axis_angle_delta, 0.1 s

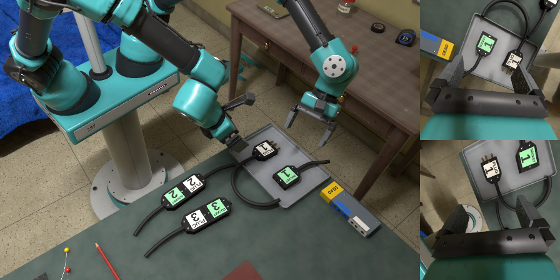R 594 64 947, 19 54 -82, 94 -35 0, 94. L 732 211 945, 7 -57 -82, -99 -12 0, 94. Camera 973 -386 1621, -46 44 -77, 69 72 0

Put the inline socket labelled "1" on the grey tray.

right position: 0.0 0.0 0.0
left position: -0.1 0.2 0.3; rotation: 0.49 0.11 0.86 0.4
